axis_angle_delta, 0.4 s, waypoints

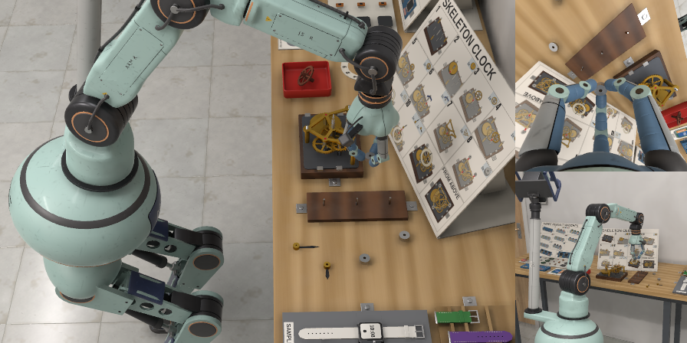R 494 -147 132, 0 0 -100, -36 93 0, 14, tips 0 -16 146, 13 7 147, -13 8 146. Base. Camera 302 -1231 1315, -2 66 -75, 100 -2 -4

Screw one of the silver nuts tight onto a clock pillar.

position: -2.0 7.1 -2.7; rotation: 0.00 0.00 1.00 40.5; gripper: 0.1; thumb: 0.0 0.7 -0.4; index: -1.0 -0.6 -0.6; middle: 1.0 -0.6 -0.6
base: 0.0 0.0 0.0
